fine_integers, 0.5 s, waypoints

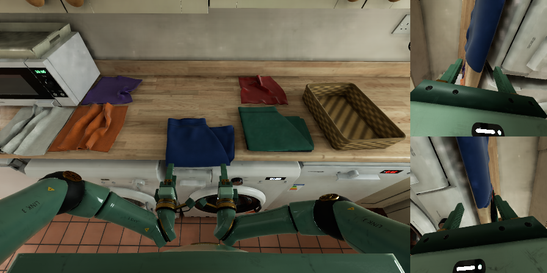R 406 -69 904, 99 0 -15, 15 0 99, 71. L 403 130 912, 99 0 -15, -15 0 -99, 71. Base. Head 0 52. Camera 100 0 1527, 62 0 -78, 0 -100 0
40645,-6933,90447,13183,13243,11313,7095,40340,12954,91193,-13203,13138,-11347,7100,0,0,0,14,9020

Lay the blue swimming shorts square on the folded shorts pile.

45811,-7144,91055,13183,13247,11309,7094,46123,13172,90864,-13199,13138,-11345,7100,-7,7,0,14,9024
